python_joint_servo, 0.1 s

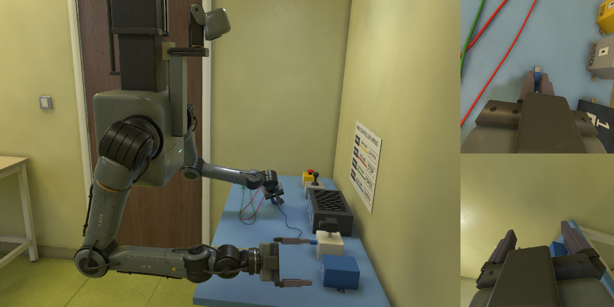R joints -24 -3 -1 121 -6 -6 60, 498 -197 202, 99 10 3, 8 -45 -89, 94. L joints -7 37 3 88 11 -73 100, 427 639 23, 16 64 -75, 93 16 34, 16. Torso joints 461. Base. Camera 388 -1035 720, -11 96 -27, 99 12 2
right.servo_j([-0.426, -0.056, -0.025, 2.118, -0.106, -0.096, 1.050])
right.gripper.move(0.094)
left.servo_j([-0.117, 0.651, 0.057, 1.542, 0.186, -1.283, 1.745])
left.gripper.move(0.016)
torso.move(0.461)
base.move(0.000, 0.000, 0.000)

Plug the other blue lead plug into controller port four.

right.servo_j([-0.424, -0.055, -0.024, 2.118, -0.107, -0.097, 1.052])
left.servo_j([-0.066, 0.644, 0.054, 1.506, 0.147, -1.344, 1.710])
left.gripper.move(0.013)
